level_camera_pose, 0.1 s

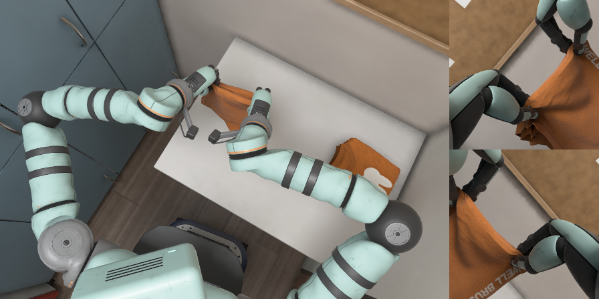R 83 808 308, 11 93 35, 32 -37 87, 0, tips 14 29 105, 18 42 105, 4 40 106. L -23 808 356, 26 92 30, -61 40 -68, 1, tips 13 -26 106, 18 -40 105, 3 -39 106. Base. Camera 1146, 0 97 23, 100 0 0
R521702327511593535532463587000t500500500i500500500m500500500 L494702339526592530439540432001t500500500i500500500m500500500 B500500500

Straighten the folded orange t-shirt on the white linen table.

R514702321512594533533465588000t504534482i498478488m500488492 L488702334525593526437536432000t504461480i496522487m502513492
